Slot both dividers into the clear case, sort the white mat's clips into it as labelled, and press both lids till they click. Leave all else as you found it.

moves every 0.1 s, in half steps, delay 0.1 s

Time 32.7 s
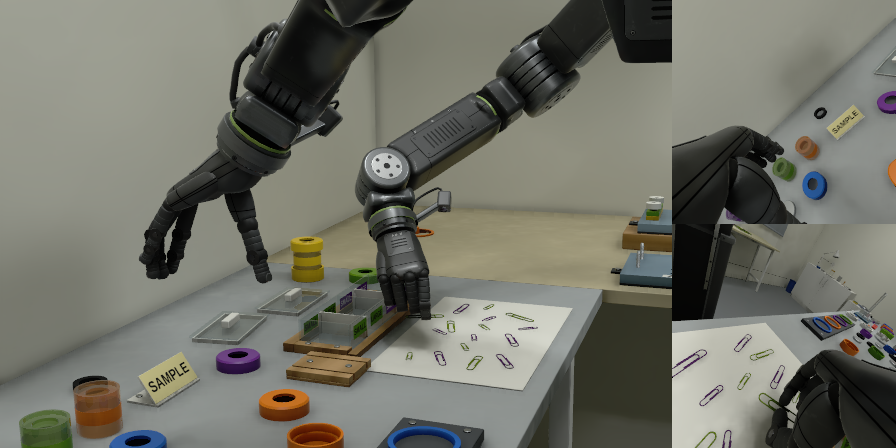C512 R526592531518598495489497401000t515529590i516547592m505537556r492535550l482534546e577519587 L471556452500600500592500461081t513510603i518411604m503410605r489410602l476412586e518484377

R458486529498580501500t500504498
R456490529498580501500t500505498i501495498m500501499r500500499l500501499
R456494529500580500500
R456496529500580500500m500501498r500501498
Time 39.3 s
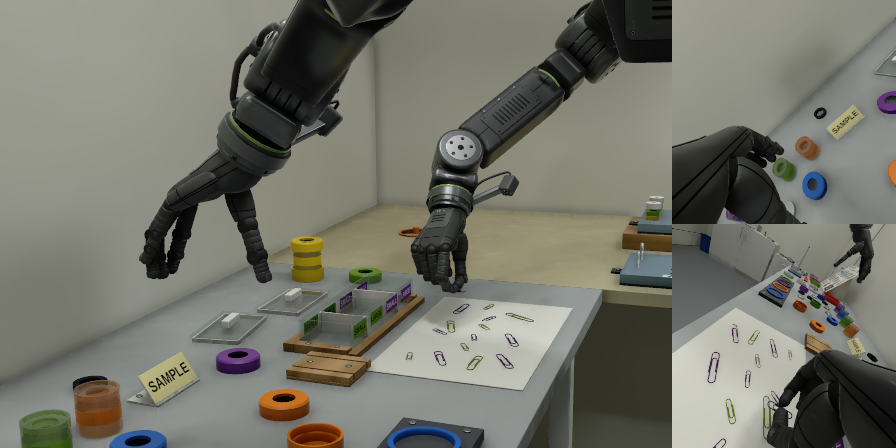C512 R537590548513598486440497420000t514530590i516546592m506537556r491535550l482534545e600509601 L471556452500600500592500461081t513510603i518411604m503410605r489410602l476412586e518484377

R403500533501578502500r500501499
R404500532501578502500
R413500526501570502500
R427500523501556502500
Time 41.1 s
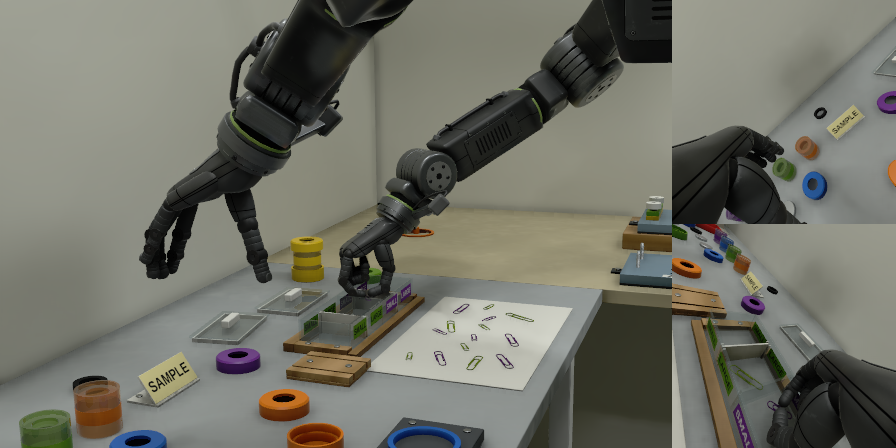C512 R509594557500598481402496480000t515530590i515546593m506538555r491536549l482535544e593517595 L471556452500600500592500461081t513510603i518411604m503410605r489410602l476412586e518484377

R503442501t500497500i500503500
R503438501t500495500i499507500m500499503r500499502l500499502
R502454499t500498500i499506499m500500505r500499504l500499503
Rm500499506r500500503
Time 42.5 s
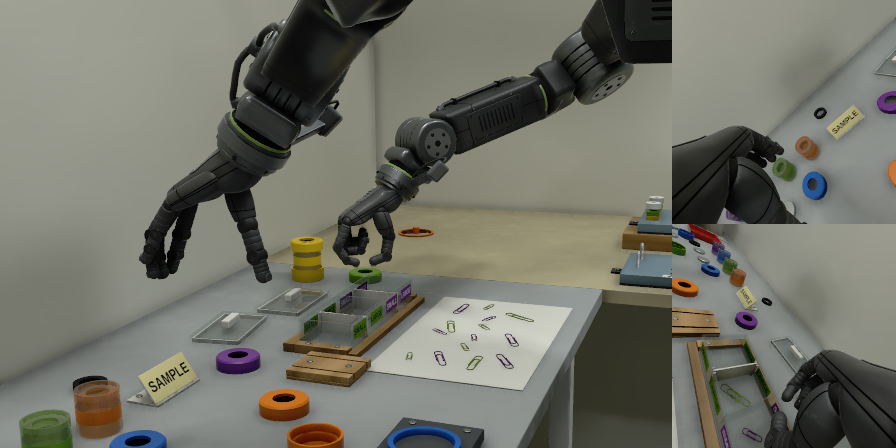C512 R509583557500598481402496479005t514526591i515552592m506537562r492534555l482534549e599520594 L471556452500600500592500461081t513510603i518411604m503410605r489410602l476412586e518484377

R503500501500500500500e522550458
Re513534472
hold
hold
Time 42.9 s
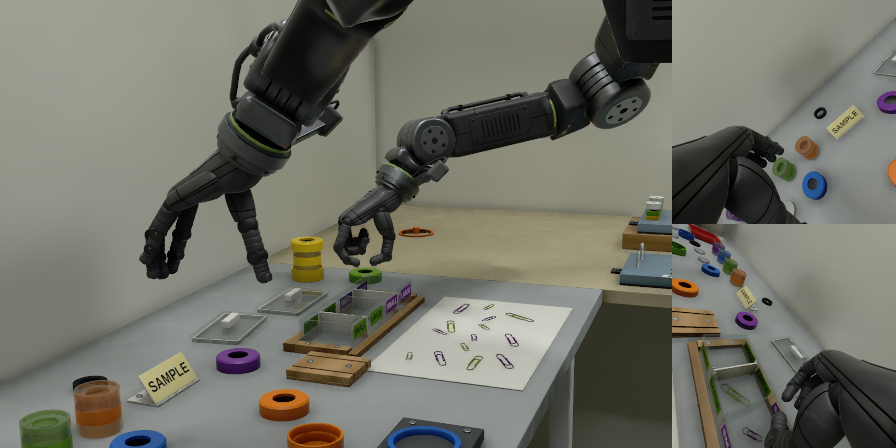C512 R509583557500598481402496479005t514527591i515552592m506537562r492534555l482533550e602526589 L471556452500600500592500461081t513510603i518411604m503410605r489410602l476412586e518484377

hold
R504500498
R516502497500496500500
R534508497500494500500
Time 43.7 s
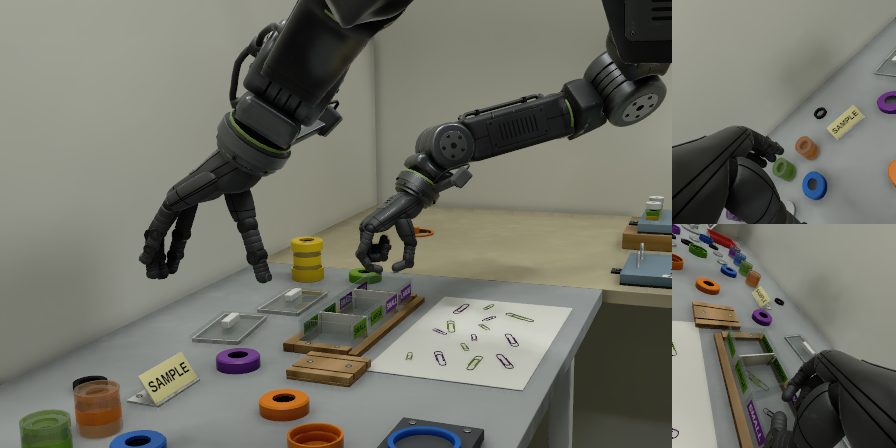C512 R519586556501598482404496472005t514527591i515552592m506537562r492534555l482533550e608525590 L471556452500600500592500461081t513510603i518411604m503410605r489410602l476412586e518484377

R618530488500474500500
R621530489500474500500
R623528488499474498500
R623526488499474498500
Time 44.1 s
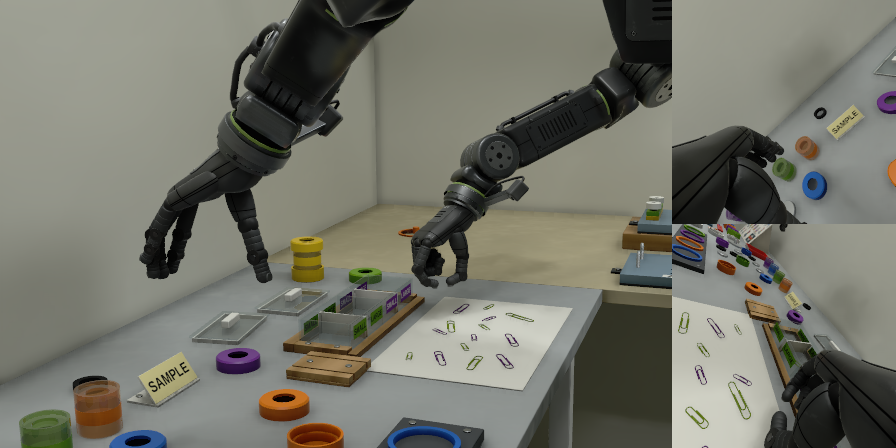C512 R541592554504598482410496457005t514527591i515552592m506537562r492534555l482533550e621516595 L471556452500600500592500461081t513510603i518411604m503410605r489410602l476412586e518484377

R615526490499476498500
R602528492500478500500
R578532492500484500500
R555534494500490500500
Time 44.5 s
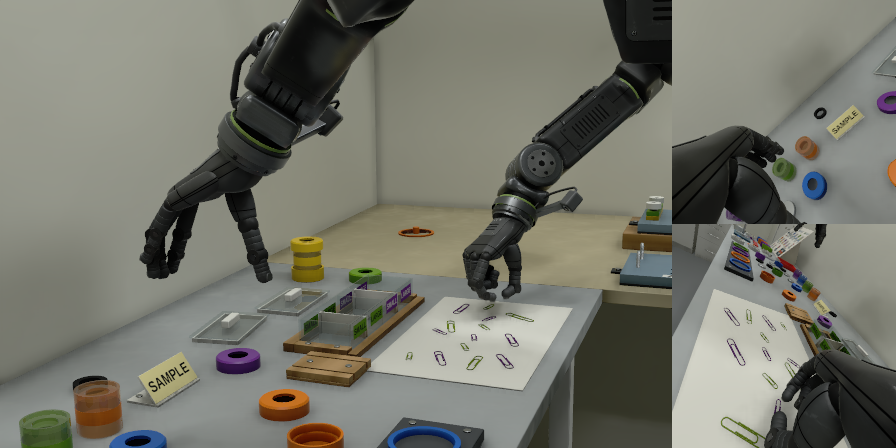C512 R557596553506598483416496447005t514527591i515552592m506537562r492534555l482533550e627511598 L471556452500600500592500461081t513510603i518411604m503410605r489410602l476412586e518484377

R530530497
R513524498
R504516498
R502510499
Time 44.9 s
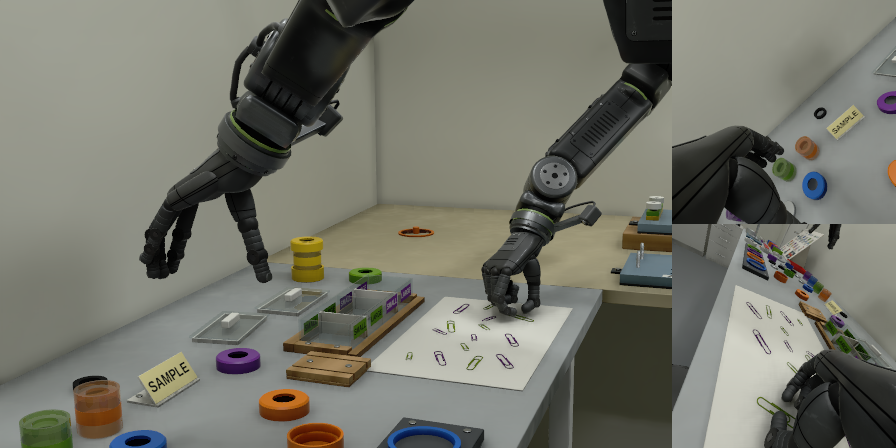C512 R562601552507598483417496444005t514527591i515552592m506537562r492534555l482533550e628511597 L471556452500600500592500461081t513510603i518411604m503410605r489410602l476412586e518484377

hold
R502502499
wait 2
Rt500504500i501495500
hold
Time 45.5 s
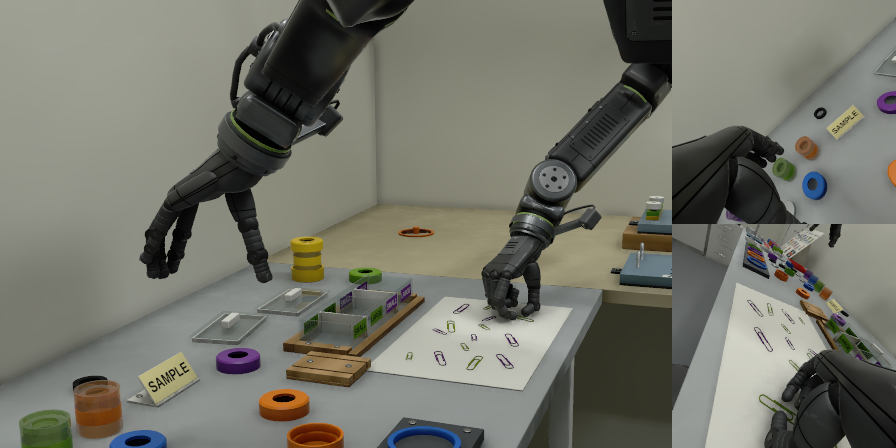C512 R562602552507598483417496444004t515527590i515551592m506537562r492534555l482533550e628511597 L471556452500600500592500461081t513510603i518411604m503410605r489410602l476412586e518484377

Ri501495500
Rt500502501i500495500
Rt500500499i500498499
Rt500502498i500496497m500500498r500500498l501500498
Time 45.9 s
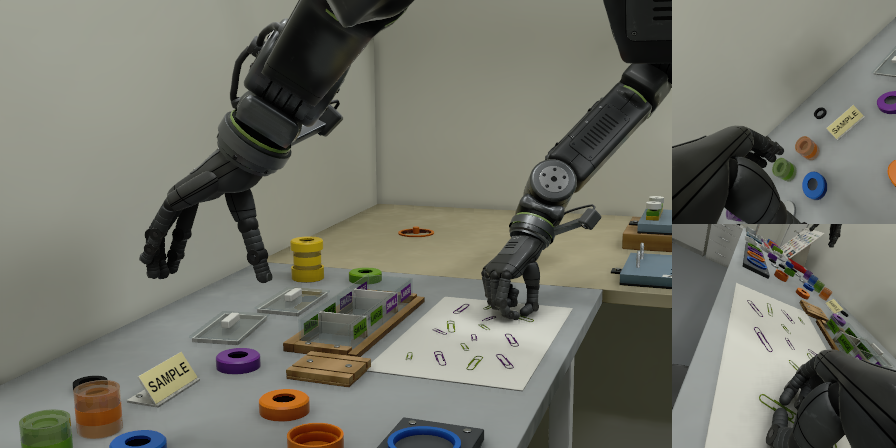C512 R562602552507598483417496444000t515530591i515547593m506537562r492534555l482533550e628511597 L471556452500600500592500461081t513510603i518411604m503410605r489410602l476412586e518484377

R502498499m500500497
R502492499t501505499i501495498r500500498
R502478499m500500497r500500498l500500498
R500462500500504500500
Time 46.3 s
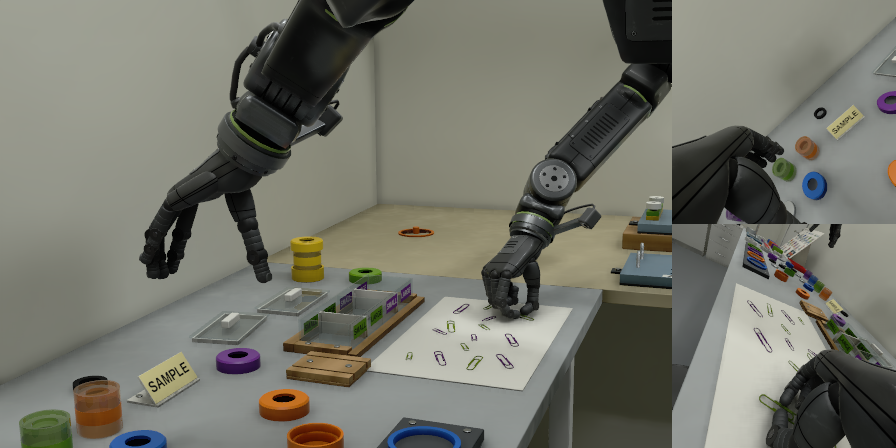C512 R562601552507598483417496444000t515529590i515547592m506537559r492534553l482533548e628511597 L471556452500600500592500461081t513510603i518411604m503410605r489410602l476412586e518484377

R483450497500508500500t500504498i501496498m500500497r500500498l500500498
R451444490500514500500r500500498
R416450482500518500500m500500498l500501498
R388466478500522500500r500501498
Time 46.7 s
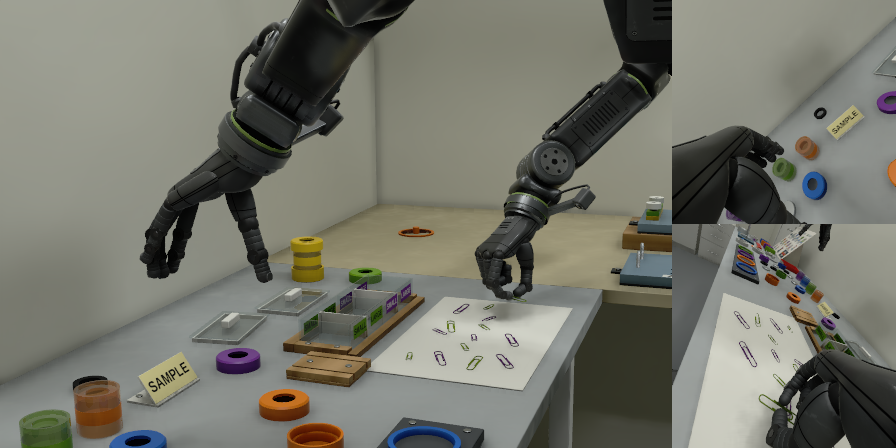C512 R557593551506598483415497448000t515529591i516547592m506537556r492534551l482533546e629508598 L472556452500600500592500461081t513510603i518411604m503410605r489410602l476412586e518484377

R371482475500524500500t500503498i500497498 L502500499
R364494474500526500500m500500501r500501500
R364498474501526502500l500500501
R364498474501526502500
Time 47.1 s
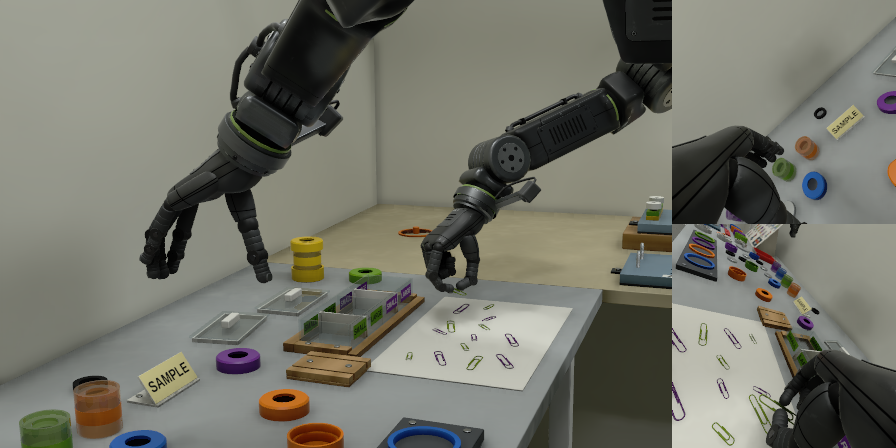C512 R536590547505598482408497460000t515529590i515547592m506537556r492535549l482534545e621520592 L471556452500600500592500461081t513510603i518411604m503410605r489410602l476412586e518484377

R368500478501526502500
R373500485501524502500t501504498i501496498
R389500490501520502500m500500499r500500499l500500499
R412500495501516502500
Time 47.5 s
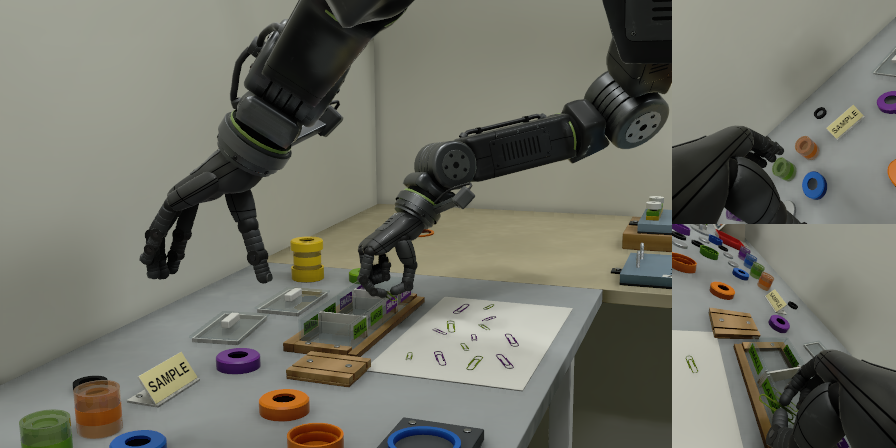C512 R513591544502598481403497474000t515529590i516547592m506537556r492535550l482534546e606532583 L471556452500600500592500461081t513510603i518411604m503410605r489410602l476412586e518484377

R441504497t500505498m500500498l500501499
R471512498r500501499
R491518500
R500520500
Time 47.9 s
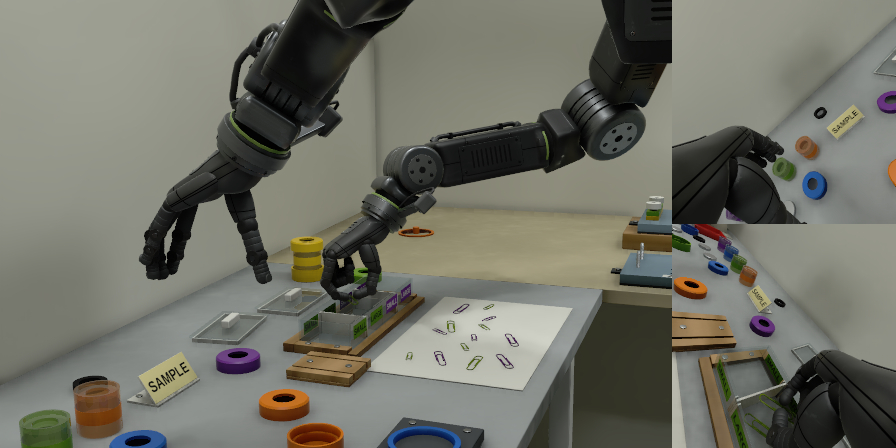C512 R503592543501598481402497479000t515529590i516547592m506537554r492535549l482535544e597535577 L471556452500600500592500461081t513510603i518411604m503410605r489410602l476412586e518484377

R503516501t500503499
Ri500497498m500500501r500499501l501499501
R503504501m500500502
Rr500499502
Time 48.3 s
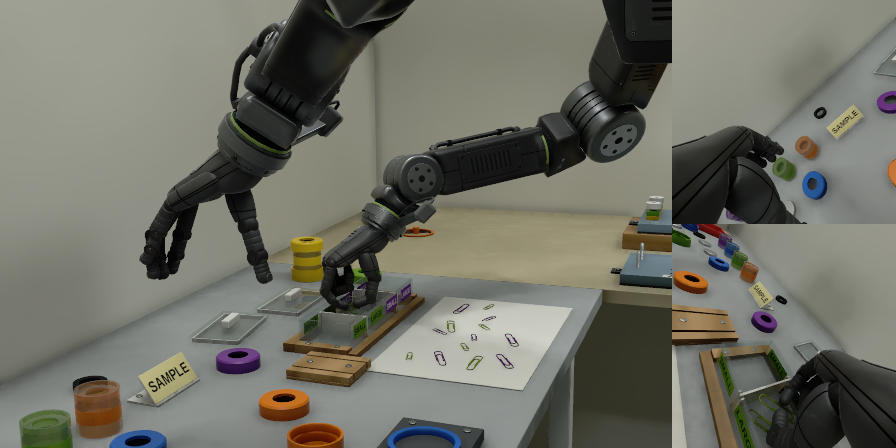C512 R503594543500598482402496479000t514529591i515547592m506537555r492535549l482534545e596536576 L471556452500600500592500461081t513510603i518411604m503410605r489410602l476412586e518484377

Rl500500501
hold
Rt500502499i500498499m500500501
Rt500501500i500499500m500500501
R503494501t500499500i500501500m500500499l500500499
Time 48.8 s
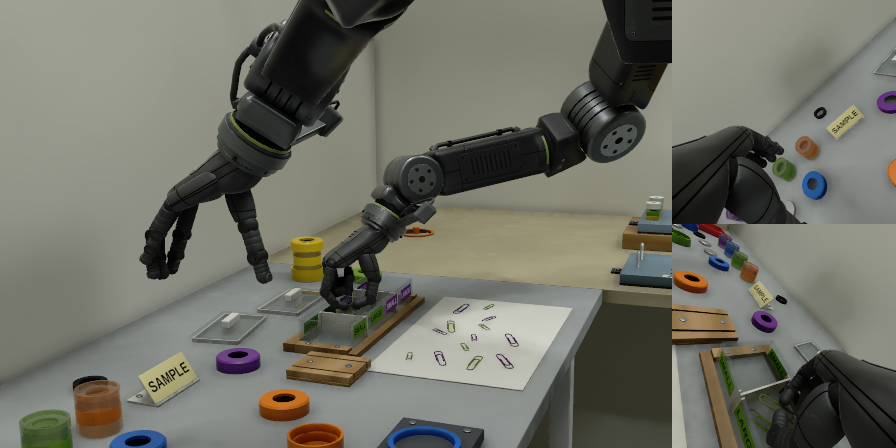C512 R503594543500598482402496479000t514529591i515547592m506537556r492535551l482534546e596536576 L471556452500600500592500461081t513510603i518411604m503410605r489410602l476412586e518484377

R506482499500498500500t500498500i500502500m500500499
R515470499500496500500t500497500i500503500
R542474496500490500500t500497500i499505500m500500503r500500501l500500501
R573484490500482500500t500499500m500500504r500499502l501499502
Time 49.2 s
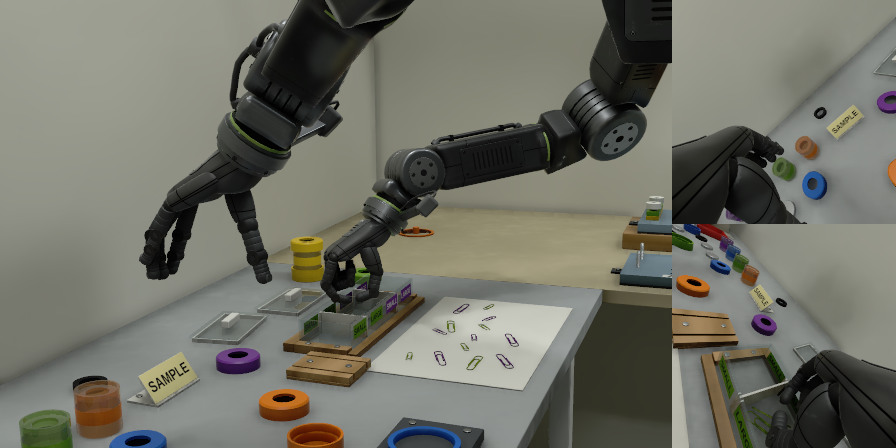C512 R504591543500598482402496478003t514527591i515550592m506537556r492535551l482534545e597535577 L471556452500600500592500461081t513510603i518411604m503410605r489410602l476412586e518484377

R601496485500474500500m499500505r500499503l501498503
R617504485498470501500
R615520486497470499500i500500499m500500503r500500502l500500501
R600538486497472499500r500500502l500500501
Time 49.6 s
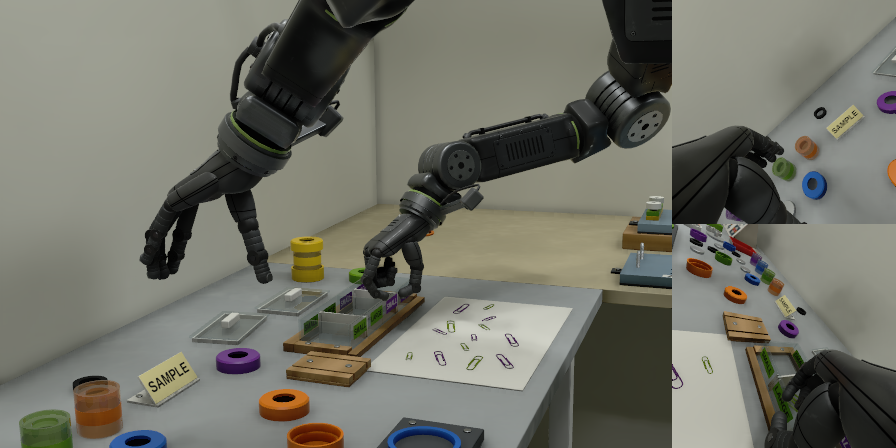C512 R520591541502598482407496465006t514527591i515553592m505537561r492534554l483532548e607532583 L472556452500600500592500461081t513510603i518411604m503410605r489410602l476412586e518484377

R571550491499478498500m500500501
R543552493l500500501
R521540497500494500500
R510528498
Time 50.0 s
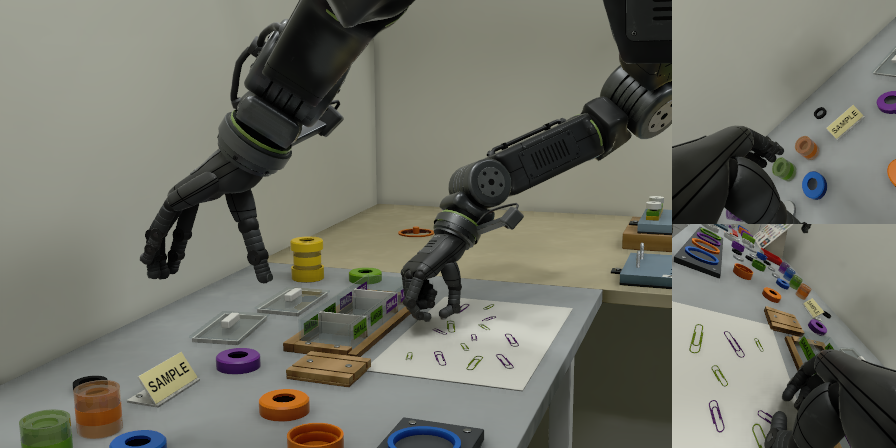C512 R532599539505598482411496454005t514527591i515553591m505537562r492534555l482532549e613529585 L471556452500600500592500461081t513510603i518411604m503410605r489410602l476412586e518484377

R504516500l500501501
R502510499
R503506501
hold
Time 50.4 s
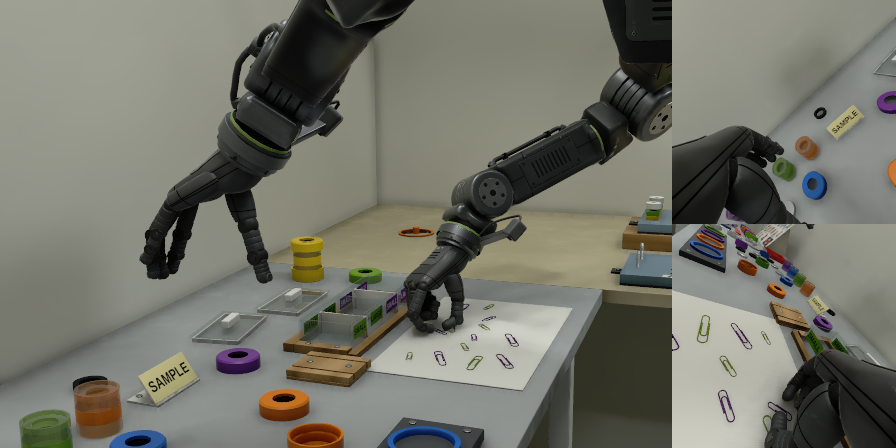C512 R532602539505598482412496454005t514527590i515553591m505537562r492534555l482533550e613530585 L471556452500600500592500461081t513510603i518411604m503410605r489410602l476412586e518484377

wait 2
Rt500501500i500498500
Rt500503500i500495500
R500502500
Rt500503501i501495500
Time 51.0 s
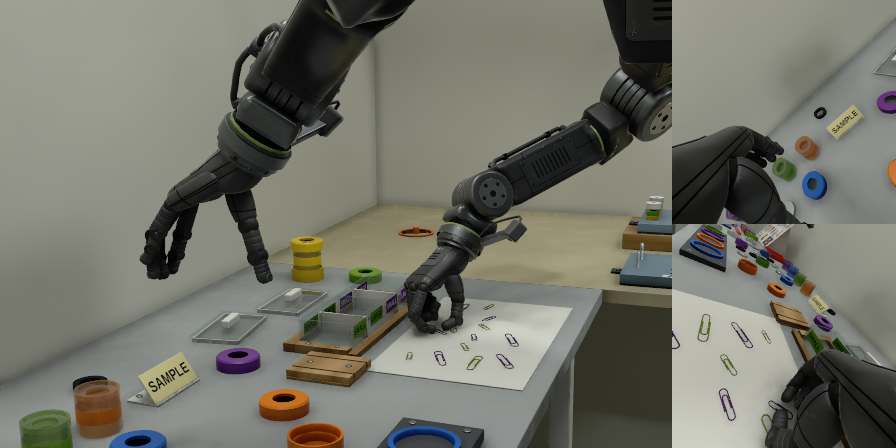C512 R533602540505598482411496454001t515529590i515549592m505537562r492534555l482533550e613530585 L472556452500600500592500461081t513510603i518411604m503410605r489410602l476412586e518484377

Rt500502501i501495500
Rt500502501i501495500
Rt500498501i500499500
R502502499t500501499i500497498l500500499
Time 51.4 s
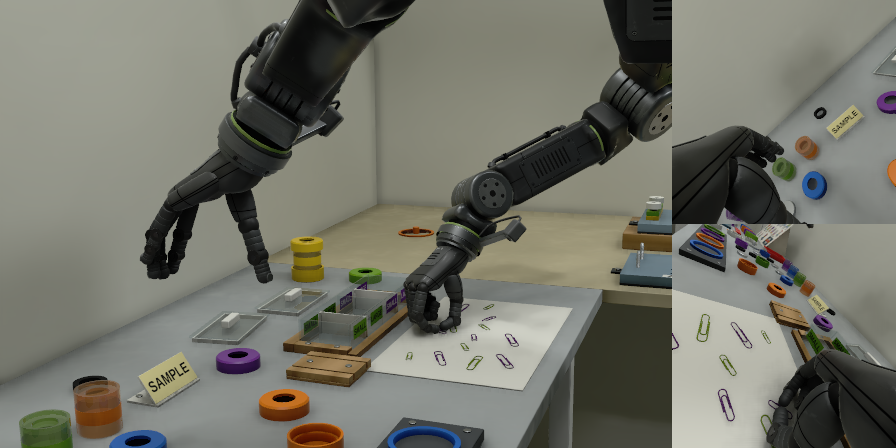C512 R532602540505598482411496454000t515531590i516546592m505537562r492534555l482533550e613530585 L472556452500600500592500461081t513510603i518411604m503410605r489410602l476412586e518484377

Rt500503498i500496497m500500497r500500498l500500498
R502496499
R502486499i501496498r500500497l501500498
R503472501500502500500m500500497l501500498
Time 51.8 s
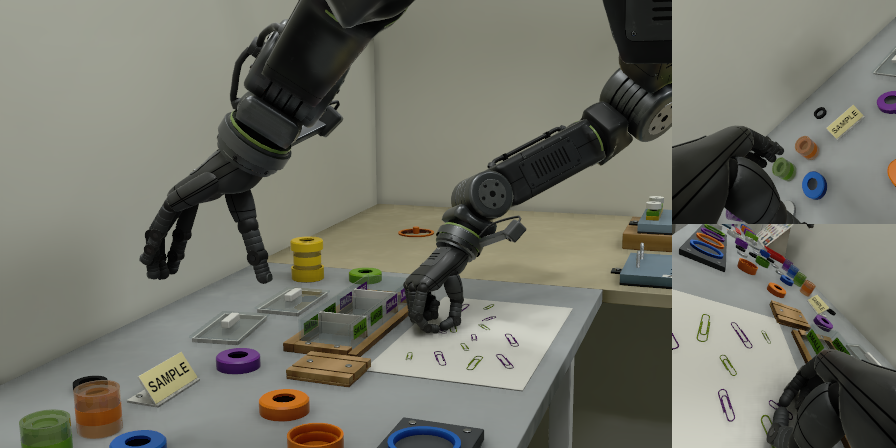C512 R532601539505598482411496454000t515530590i516545591m505537559r492534553l482533548e613530585 L471556452500600500592500461081t513510603i518411604m503410605r489410602l476412586e518484377

R499458503500506500500t500502499i500498499r500500498
R483450515500512500500t500502500m500500497r500500498l500500498
R462446531500518500500m500500499r499501499
R437458550500524500500l500501499
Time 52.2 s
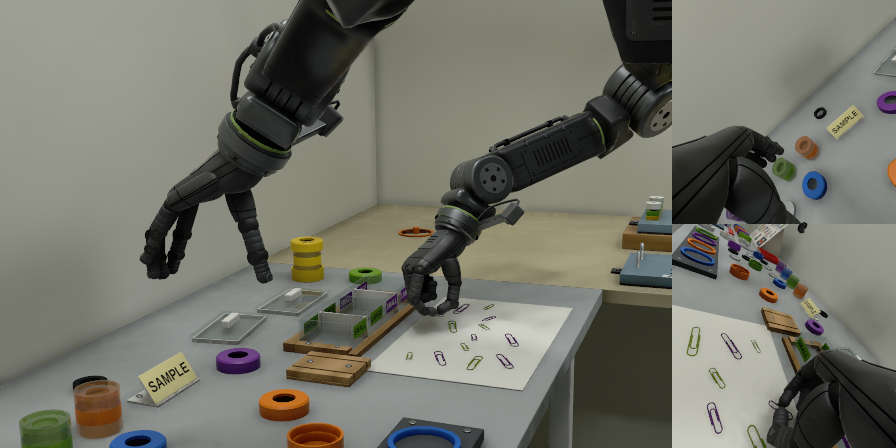C512 R530594541504598482409496459000t515530590i516545592m505537556r492534551l482533546e614528586 L472556452500600500592500461081t513510603i518411604m503410605r489410602l476412586e518484377

R419472563500528500500t500502499
R413486568500528500500
R419494563500526500500
R434498551501520502500
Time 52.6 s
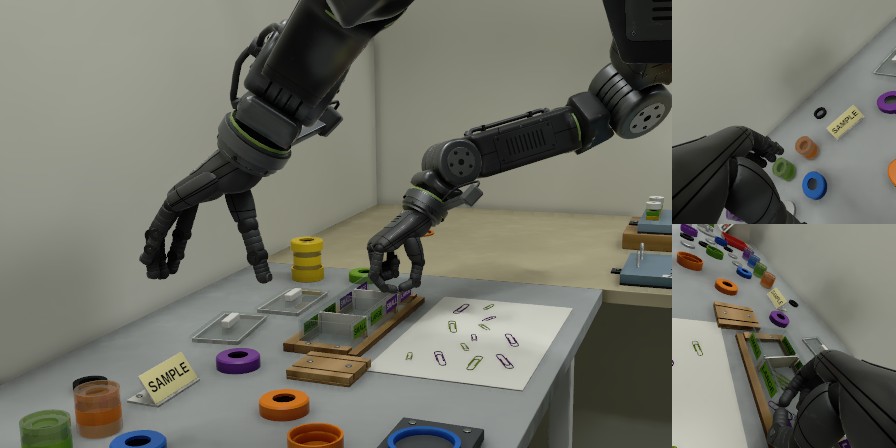C512 R518591551502598481404497472000t515530590i516545592m505537556r491534551l482534546e609529586 L471556452500600500592500461081t513510603i518411604m503410605r489410602l476412586e518484377

R452500538501514502500t500503499i500497499
R474506524501508502500t501504498r500501499
R487514510t500503499
R497520504
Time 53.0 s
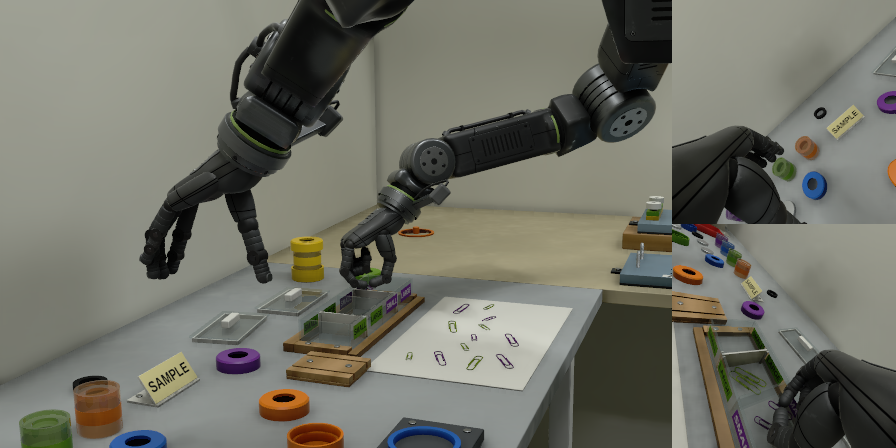C512 R509591557500598481402496479000t515531590i516545592m505537556r491535550l482534545e603530585 L471556452500600500592500461081t513510603i518411604m503410605r489410602l476412586e518484377

R503520501
hold
R504506498
R502502499
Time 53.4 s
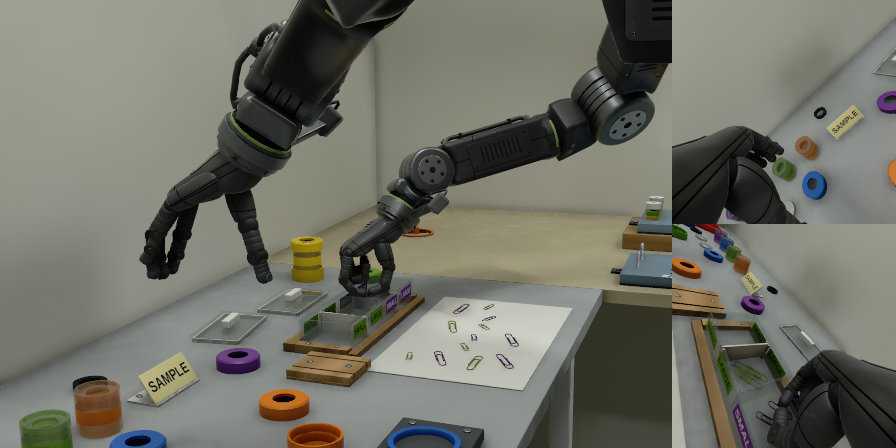C512 R509594557500598481402496480000t514531590i516545592m505537556r491535550l482534545e602531584 L471556452500600500592500461081t513510603i518411604m503410605r489410602l476412586e518484377

hold
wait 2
R502496499t500501499i500499499
R502494499t500500499i500499500
R506482499t500499500i500501500
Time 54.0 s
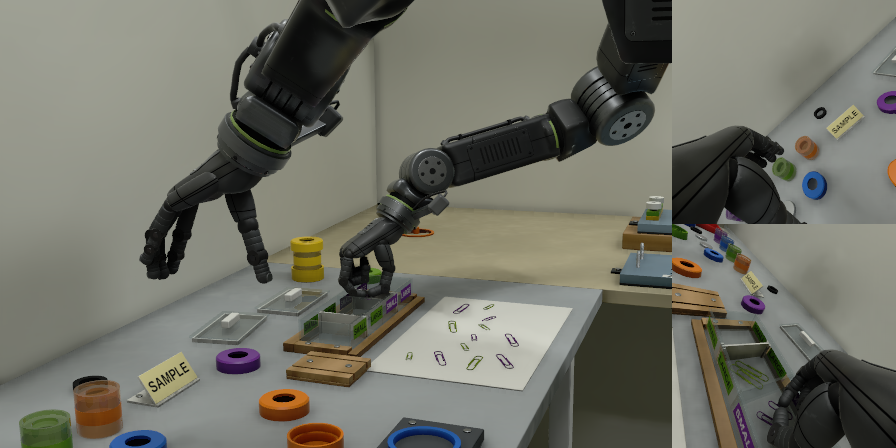C512 R509594557500598481402496480000t514531590i516545592m505537556r491535550l482534545e602531584 L471556452500600500592500461081t513510603i518411604m503410605r489410602l476412586e518484377

R514472496t500498500i500502500
R538474487500498500500t500497501i500503500
R567482477t500495501i499507500m500500502r500500502l500500501
R595494466500496500500t500498500m500500504
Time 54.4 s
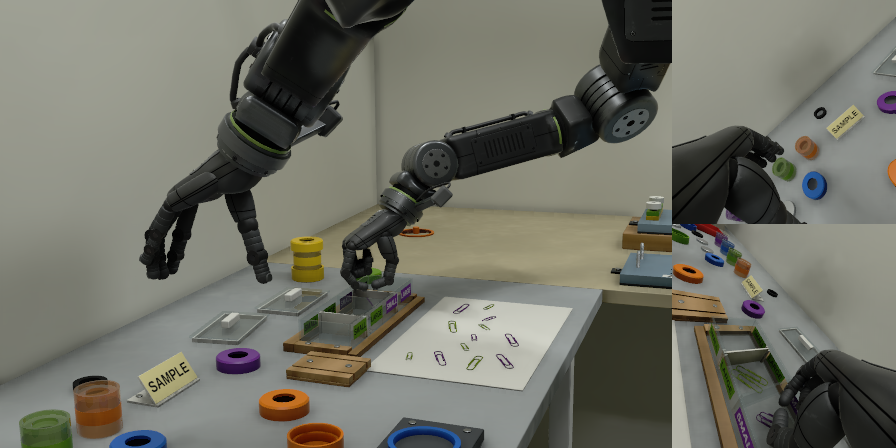C512 R511591556500598482402496479000t514529590i516547592m505537557r491535550l482534545e604530585 L471556452500600500592500461081t513510603i518411604m503410605r489410602l476412586e518484377

R612500460t500499500m500500504r500500503
R619510457498496501500m500499503l500500501
R617520458498494501500i500500499m500500502l500500501
R610530461r500500501l500500501
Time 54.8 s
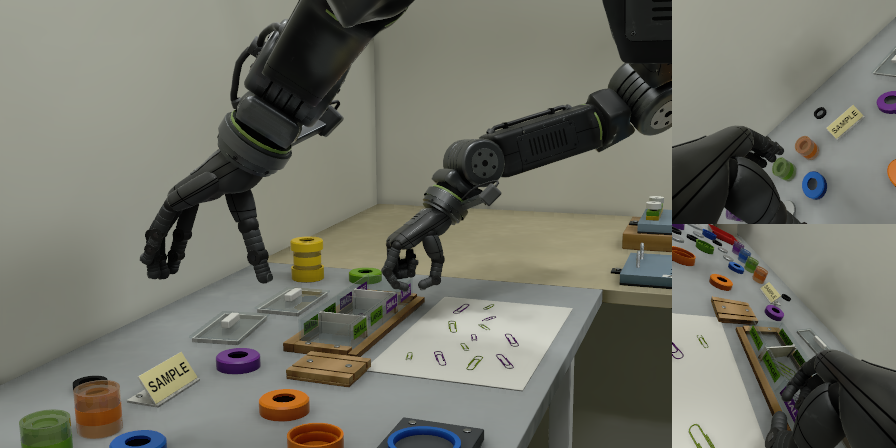C512 R530591549500598482403496477005t514527591i515553592m505536561r492535553l482534547e622526587 L472556452500600500592500461081t513510603i518411604m503410605r489410602l476412586e518484377

R598536465499494498500r500500501l500500501
R576540473m500500501l500500501
R551540481l500500501
R528534489r500499501
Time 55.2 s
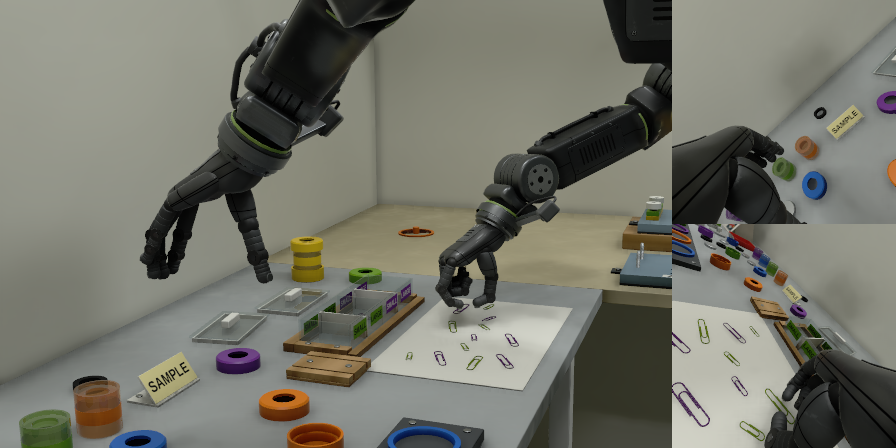C512 R546597544501598481403496475005t514527591i515553591m505536562r492535554l481534548e631525585 L472556452500600500592500461081t513510603i518411604m503410605r489410602l476412586e518484377

R512524497
R504516500
R502512499
hold
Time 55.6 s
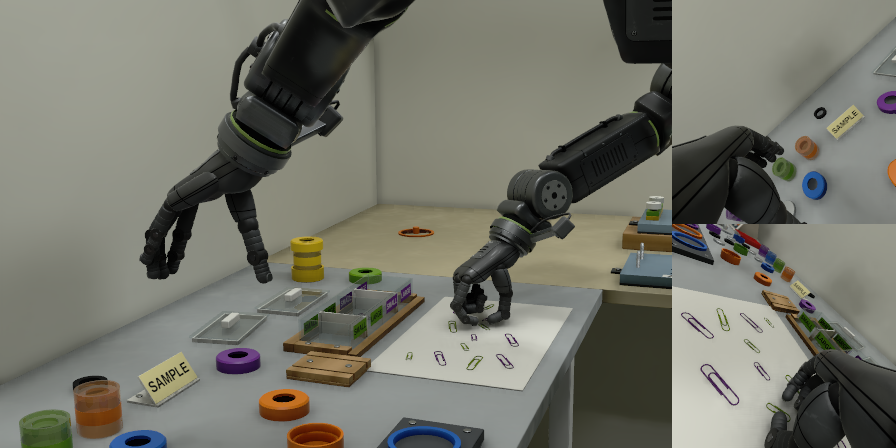C512 R548601543501598481403496474005t514527591i515553591m505536562r492534555l481534549e631526584 L471556452500600500592500461081t513510603i518411604m503410605r489410602l476412586e518484377

hold
hold
Rt501504500i501495500l501499502
hold
hold
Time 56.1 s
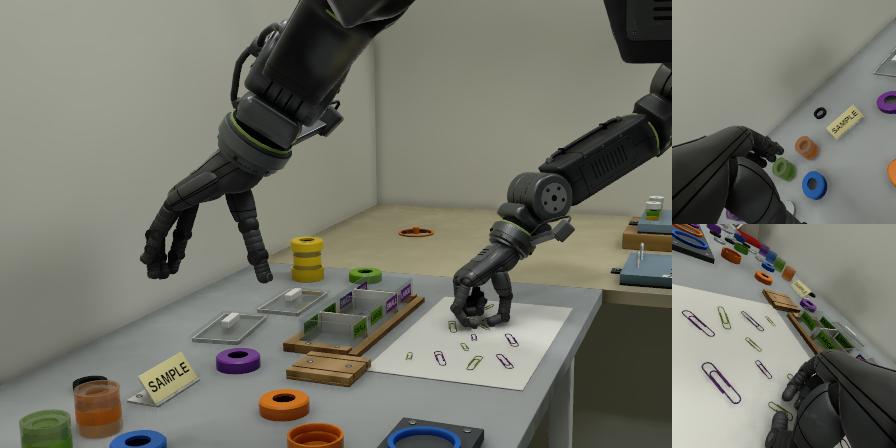C512 R548602543501598481403496474004t514527590i515552591m505536562r492534555l482534549e631526584 L472556452500600500592500461081t513510603i518411604m503410605r489410602l476412586e518484377

Ri500495500
Rt500502500
Ri500495500
Rt500500499i500498499l500500499
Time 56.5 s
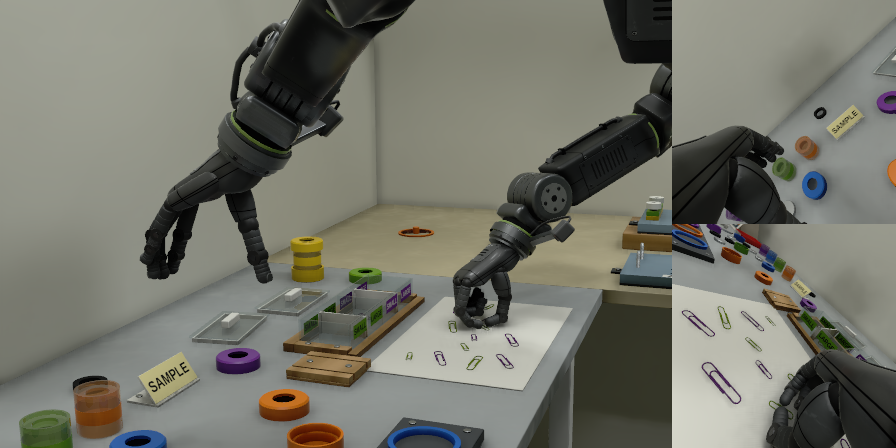C512 R548602543501598481403496474000t515531590i515547592m505536562r492534555l482533550e631526583 L472556452500600500592500461081t513510603i518411604m503410605r489410602l476412586e518484377

Rt500503498i501497497m500500498r500500498l500500498
R503498501m500500497
R503492501t500505499i501495498r500500498l501500498
R503480501m500500497r500500498l501500498
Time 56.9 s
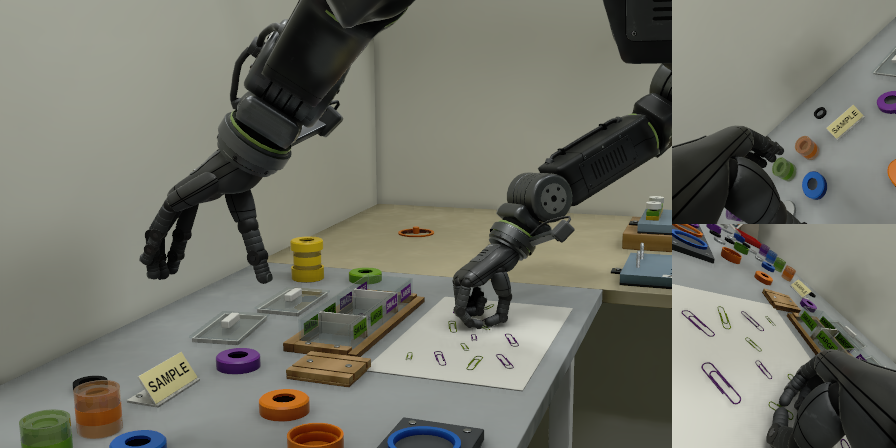C512 R548602543501598481403496474000t515530590i516546591m505536560r492534553l482533549e631526584 L471556452500600500592500461081t513510603i518411604m503410605r489410602l476412586e518484377

R500466500t500504499i500496499m500500497r500500498
R488452494t501503498i500498499r500500498l500500498
R465444488500502500500m500501498r500501498
R434450478
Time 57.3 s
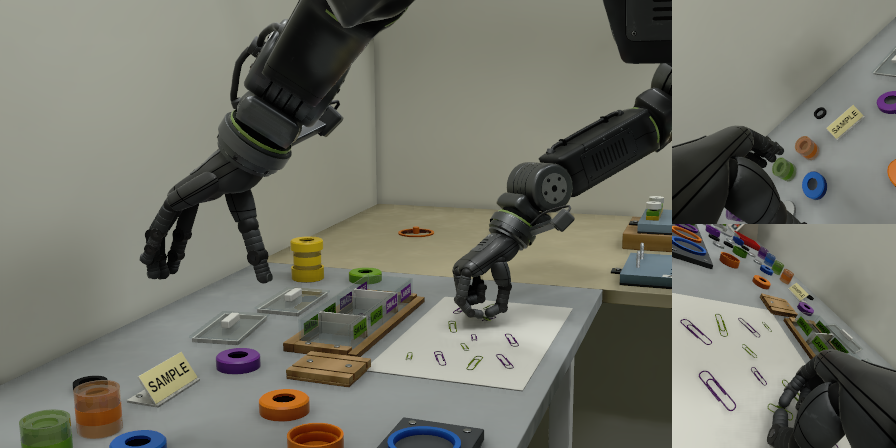C512 R547596543501598481403496474000t514530591i516546592m506536557r492534551l482533546e631525585 L472556452500600500592500461081t513510603i518411604m503410605r489410602l476412586e518484377

R407464467500504500500
R388478460
R380490457500504500500
R378496458501504502500
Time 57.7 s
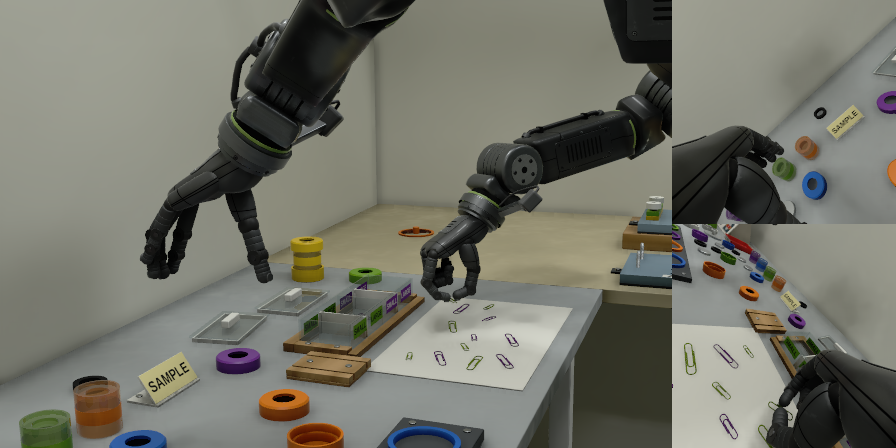C512 R534591538501598481403497476000t515530590i516546592m505537556r492535550l482533546e623531581 L471556452500600500592500461081t513510603i518411604m503410605r489410602l476412586e518484377

R378498462
R382498470501504502500t500504498m500500501
R389498480i501496498m500499500l500501500
R404498488t501505498m500500499r500501499l500501499
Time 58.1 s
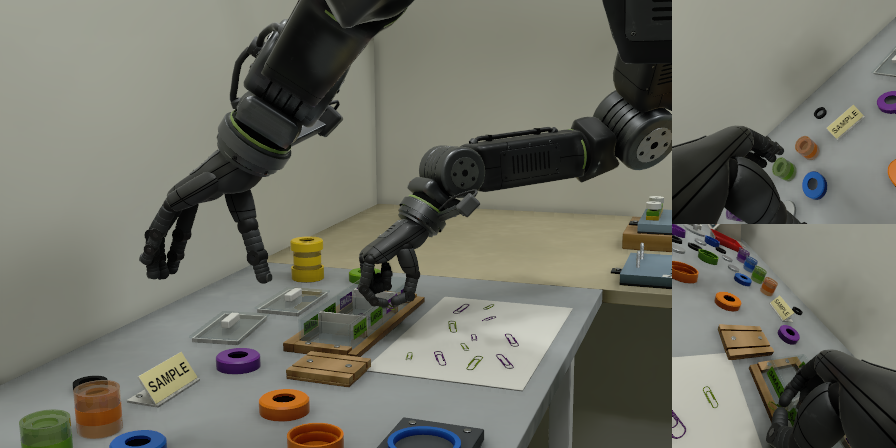C512 R513590532501598481403496478000t515530590i516546592m506537556r492535550l482533546e605539573 L471556452500600500592500461081t513510603i518411604m503410605r489410602l476412586e518484377

R425498496500502500500
R451502499t501505498r500501498l500500499
R476510500m500500499l500500499
R491518500t500504498
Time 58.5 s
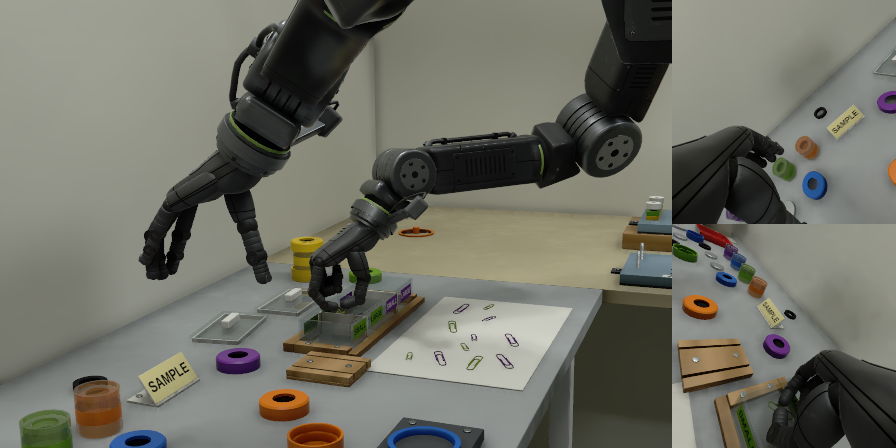C512 R499591530501598481402497479000t515530590i516546592m506537555r492536549l482534545e591540568 L471556452500600500592500461081t513510603i518411604m503410605r489410602l476412586e518484377

R501520502t500503498i500497498r500499501
R503516501m500500501l501500501
R503510501m500500502r500499502
hold
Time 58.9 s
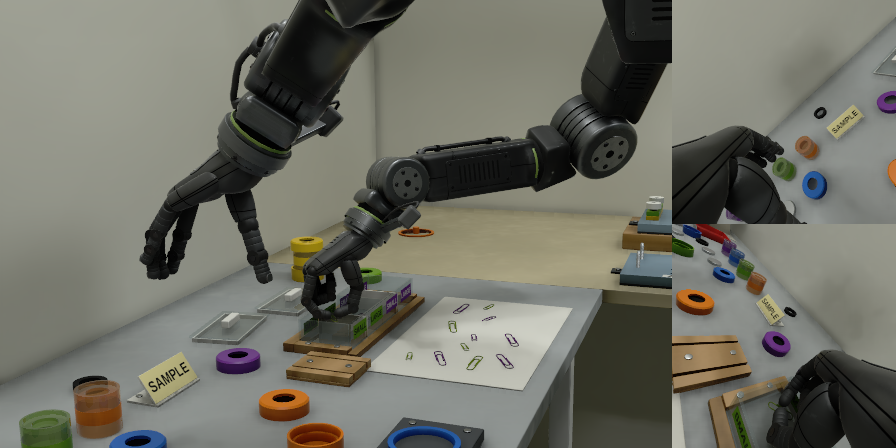C512 R497594530501598481402497479000t515530590i515546592m506537555r492535549l482534544e590540567 L471556452500600500592500461081t513510603i518411604m503410605r489410602l476412586e518484377

hold
hold
R503498501t500502499i500498499
R503494501t500501500i500499500
R506482499t500499500i500501500
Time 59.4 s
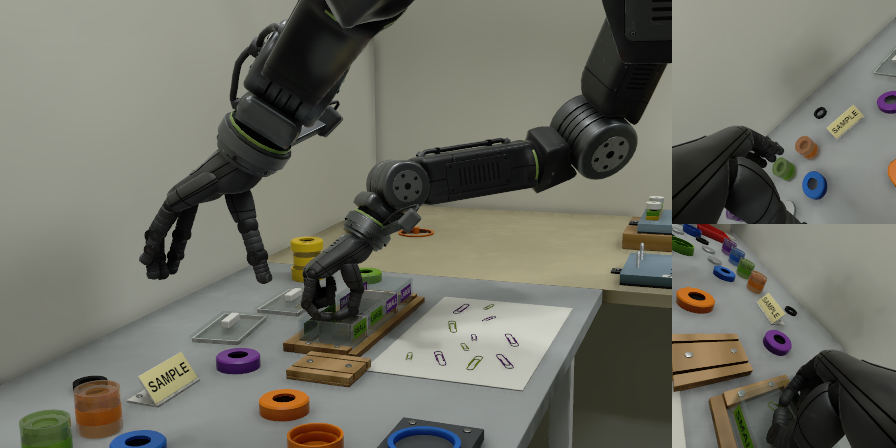C512 R497594530501598481402497479000t515530590i515546592m506537557r492535550l482534545e590540566 L471556452500600500592500461081t513510603i518411604m503410605r489410602l476412586e518484377

R515470495501502502500t500498500i500502500
R541472485499504503500t500497500i500503500
R572484475t500496500i499506500m500500502r500500502l500500501
R600496464498506501500t500498500m500499504l500499503
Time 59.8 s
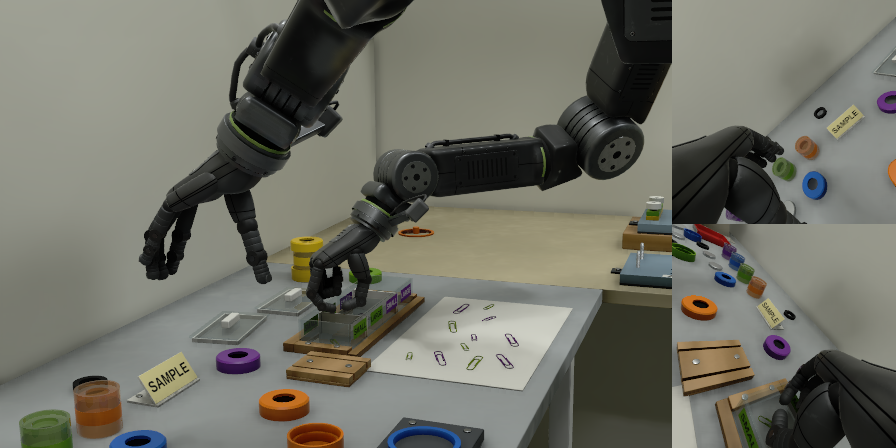C512 R501590529499598481402496481002t515528590i515549592m506537557r492535550l482534545e593541567 L471556452500600500592500461081t513510603i518411604m503410605r489410602l476412586e518484377

R616502456500508500500m500499504l500499503
R623508451500508500500m500500503r500500502l500499503
R625514450500508500500m500500502
R623520451499506498500r500500502
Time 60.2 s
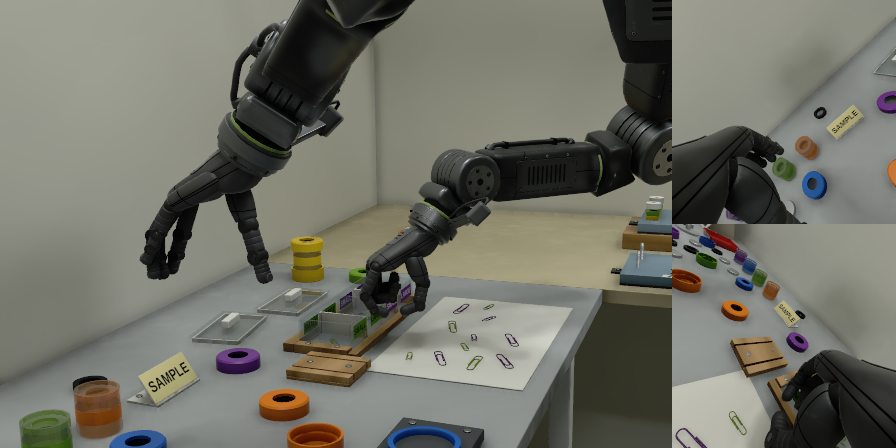C512 R522591520498598482401495485005t515527590i515553592m506536561r492534553l482533549e614543564 L472556452500600500592500461081t513510603i518411604m503410605r489410602l476412586e518484377

R621522452499508498500l500500501
R616524454500506500500
R606526459500506500500r500499501
R584532467
